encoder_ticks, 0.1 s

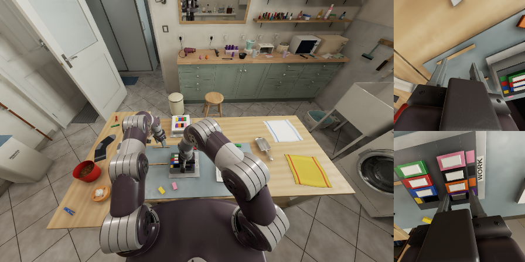R joints -35 42 33 82 0 23 34, 397 45 75, 0 0 -100, 0 -100 0, 44. L joints 5 67 6 64 -1 42 -43, 574 238 79, -1 1 -100, -62 -78 0, 56. Torso joints 786. Base. Camera 21 -1 858, 65 -2 -76, -3 -100 0
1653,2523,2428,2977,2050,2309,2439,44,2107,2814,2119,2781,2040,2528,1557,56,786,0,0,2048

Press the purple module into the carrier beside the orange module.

1651,2525,2428,2975,2050,2310,2441,56,2107,2815,2119,2780,2040,2528,1557,56,786,0,0,2048
